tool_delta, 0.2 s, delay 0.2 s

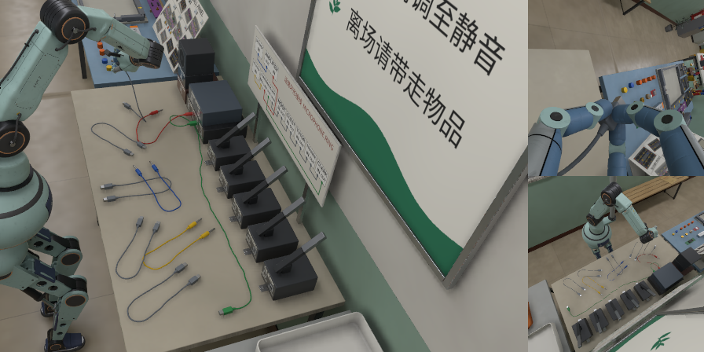R -402 1095 1690, -60 54 59, 41 -43 81, 6, tips 0 -13 146, 4 2 142, -13 9 146. Base. Camera 1358, 9 69 72, 99 -13 0

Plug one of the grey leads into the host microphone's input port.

R557541435495499504494t499512494i499500499m512486491 B500500500
